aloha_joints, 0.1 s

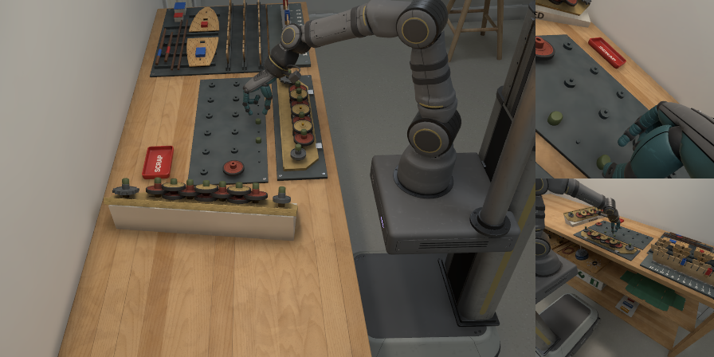R joints 30 8 0 108 38 39 -54, 480 -149 865, 0 11 -99, 100 2 0, 14, tips 12 21 104, 13 58 105, 6 37 62. Torso joints 383. Base. Camera 427 983 1673, 2 -73 -68, -100 0 -4
[0.524, 0.146, -0.007, 1.888, 0.663, 0.688, -0.949, 0.17, 0.012, 0.021, 0.104, 0.013, 0.058, 0.105, 0.006, 0.037, 0.062, 0.383, 0.000, 0.000, 0.000]

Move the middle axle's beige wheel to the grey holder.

[0.477, 0.105, -0.007, 1.913, 0.537, 0.615, -0.865, 0.17, 0.012, 0.021, 0.104, 0.012, 0.057, 0.105, 0.005, 0.037, 0.061, 0.383, 0.000, 0.000, 0.000]
